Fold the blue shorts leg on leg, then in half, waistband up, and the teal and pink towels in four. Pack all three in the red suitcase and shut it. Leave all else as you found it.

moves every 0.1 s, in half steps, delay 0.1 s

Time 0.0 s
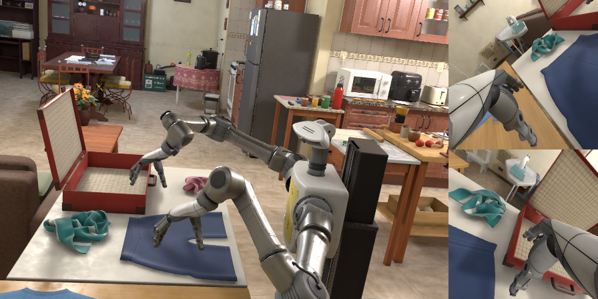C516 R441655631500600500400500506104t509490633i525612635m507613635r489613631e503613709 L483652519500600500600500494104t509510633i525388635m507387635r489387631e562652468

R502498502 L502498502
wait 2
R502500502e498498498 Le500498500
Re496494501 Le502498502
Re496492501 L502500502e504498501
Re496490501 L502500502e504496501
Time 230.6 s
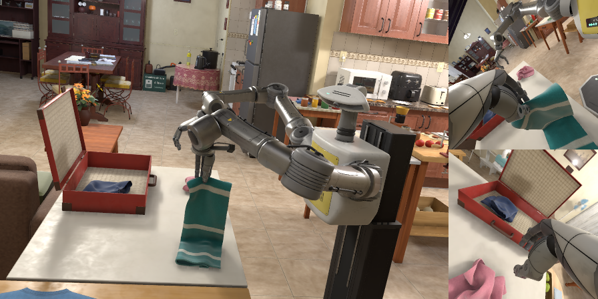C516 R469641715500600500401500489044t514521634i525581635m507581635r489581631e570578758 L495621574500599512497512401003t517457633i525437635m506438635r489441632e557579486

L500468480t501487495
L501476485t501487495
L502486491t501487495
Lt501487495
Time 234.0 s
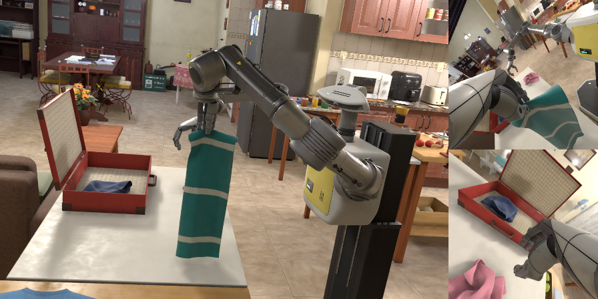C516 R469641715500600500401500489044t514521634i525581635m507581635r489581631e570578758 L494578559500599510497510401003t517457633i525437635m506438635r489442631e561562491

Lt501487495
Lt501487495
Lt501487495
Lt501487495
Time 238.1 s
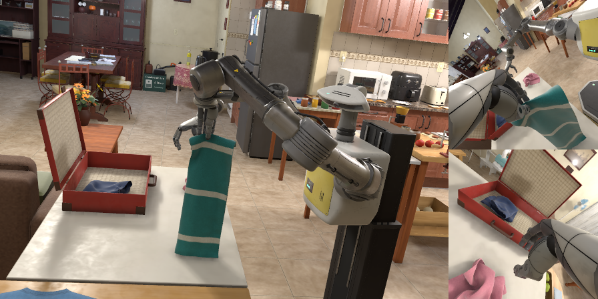C516 R469641715500600500401500489044t514521634i525581635m507581635r489581631e570578758 L494586573500599510497510401003t517457633i525437635m506438635r489442631e557563494

L504528538t501487495
L503530536t501487495
L505530536t501487495
L505530536t501487495
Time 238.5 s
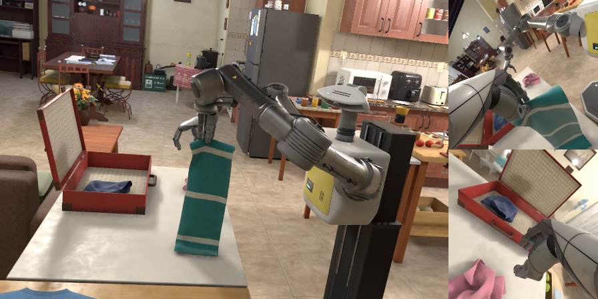C516 R469641715500600500401500489044t514521634i525581635m507581635r489581631e570578758 L494592582500599510497510401003t517457633i525437635m506438635r489442631e554564496

L505530536t501487495e485504515
L505532536t501487495
L505530536t501487495
L503532534t501487495
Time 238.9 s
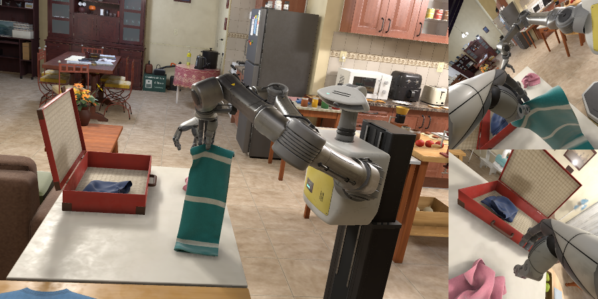C516 R469641715500600500401500489044t514521634i525581635m507581635r489581631e570578758 L495599590500599510497510401003t517457633i525437635m506438635r489442631e551565499

L503532534t501487495
L505532536t501487495
L505532534t501487495
L505534534t501487495e484506520
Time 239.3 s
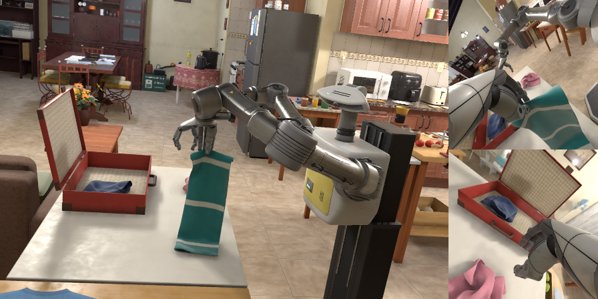C516 R469641715500600500401500489044t514521634i525581635m507581635r489581631e570578758 L495607598501599510497510401003t517457633i525437635m506438635r489442631e547568502

L504534532t501487495
L504534532t501487495
L504534532t501487495
L504534532t501487495
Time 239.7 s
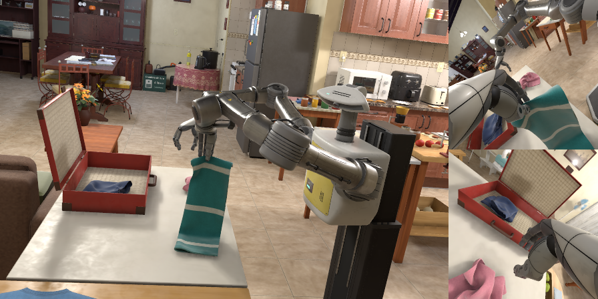C516 R469641715500600500401500489044t514521634i525581635m507581635r489581631e570578758 L495615606501599510497510401003t517457633i525437635m506438635r489442631e544569506

L504536532t501487495
L504536530t501487495e482510522
L504536530t501487495e484508522
L504536528t501487495
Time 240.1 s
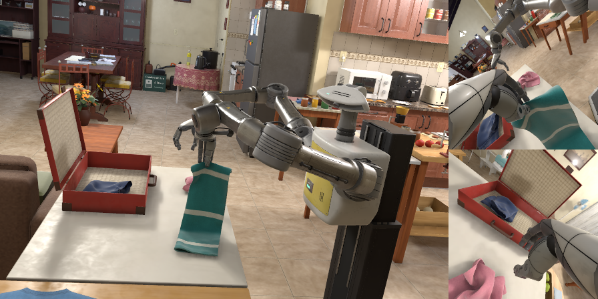C516 R469641715500600500401500489044t514521634i525581635m507581635r489581631e570578758 L495623613501599510497510401003t517457633i525437635m506438635r489442631e540572510

L504538528t501487495
L504538528t501487495
L503536526t501487495
L504532522t501487495
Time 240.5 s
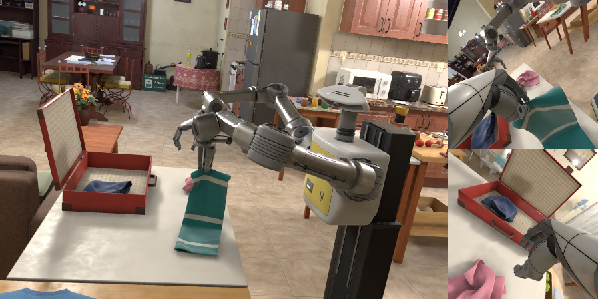C516 R469641715500600500401500489044t514521634i525581635m507581635r489581631e570578758 L495631619500599510497510401003t517457633i525437635m506438635r489442631e537574514

L504524518t501487495
L502518512t501487495e493504514
L503512505t501487495
Lt501487495
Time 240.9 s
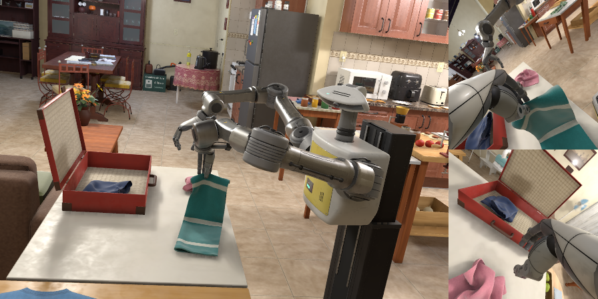C516 R469641715500600500401500489044t514521634i525581635m507581635r489581631e570578758 L495637624501599510497510401003t517457633i525437635m506438635r489442631e534576518

Lt501487495
L502498500t501487495
L502498500t501487495
Lt501487495
Lt501487495
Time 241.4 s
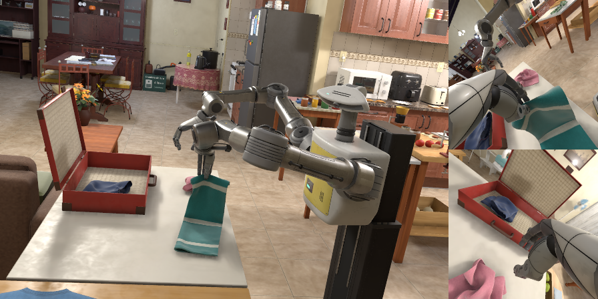C516 R469641715500600500401500489044t514521634i525581635m507581635r489581631e570578758 L496638624500599510497510401003t517457633i525437635m506438635r489442631e534576518

Lt501487495
Lt501487495
Lt501487495
Lt501487495
L503500495t501487495
L501506484504500501500t501487495
L497514468508500500500t501487495
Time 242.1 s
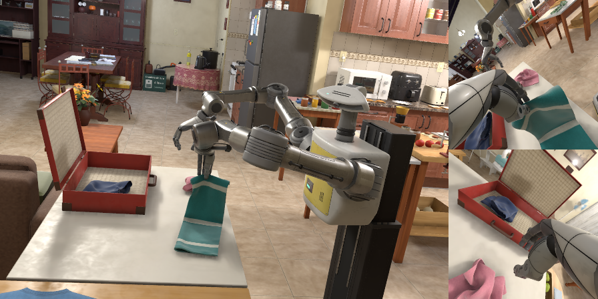C516 R469641715500600500401500489044t514521634i525581635m507581635r489581631e570578758 L496638624500599510497510401003t517457633i525437635m506438635r489442631e534576518

L495520454510500500500t501487495
L493524444512500500500t501487495
L494528442514500499500t501487495m500504498
L496528442512500500500t501487495e519552451
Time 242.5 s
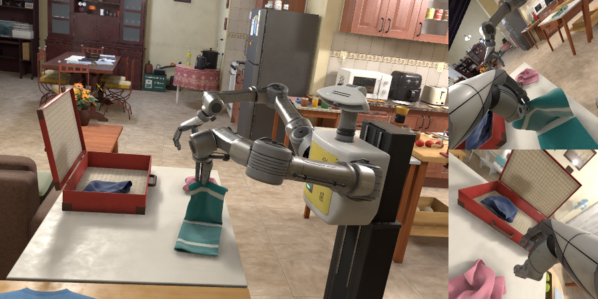C516 R469641715500600500401500489044t514521634i525581635m507581635r489581631e570578758 L494642615500598518497518402003t517457633i525437635m506438635r489442631e537584508

L499528443512500500500t501487495e521546455
L499526443510500500500t501488495e524546456
L498526441510500498500t501488495e526548458
L498526441510500498500t501488495e525550462
